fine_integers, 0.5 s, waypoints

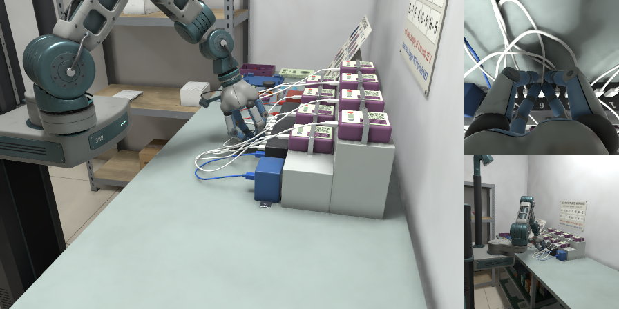R 516 189 842, 39 2 -92, 62 73 28, 15, tips 0 -20 158, 21 0 158, 0 14 158, -14 0 157. Base. Camera 743 -795 1276, -26 86 -44, 96 28 -1
51643,18929,84210,10038,25758,2356,1518,0,-2041,15769,2087,0,15793,0,1376,15805,-1449,0,15699,0,0,0

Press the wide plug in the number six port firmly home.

51698,18865,84121,10042,25760,2344,2569,0,-2058,15777,2039,0,15720,0,2504,15735,-2543,0,15659,-9,0,3
